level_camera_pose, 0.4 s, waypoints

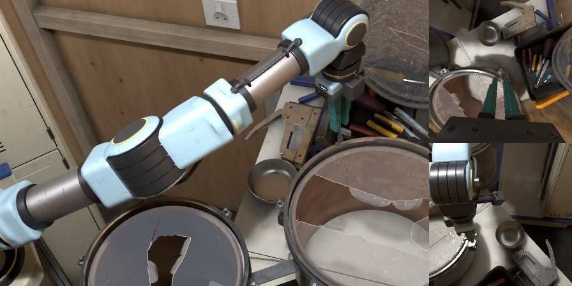R 91 1022 817, 0 100 0, 73 0 68, 12. Camera 1294, -11 79 61, 99 13 0
R523755454500600500573500568012

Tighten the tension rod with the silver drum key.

R523760455501600500595499531012
